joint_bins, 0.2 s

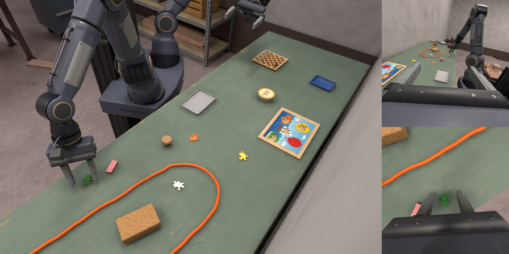R joints 66 3 -34 106 26 39 -56, 49 -633 31, 15 -27 -95, -87 -49 0, 51. L joints 16 30 21 92 51 90 70, 415 49 235, -35 -93 -7, -93 34 10, 110. Torso joints 395. Base. Camera 418 -929 638, -13 67 -73, 98 21 1

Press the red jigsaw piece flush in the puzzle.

128 128 128 128 128 128 127 118 128 128 128 128 128 128 128 255 128 128 128 128
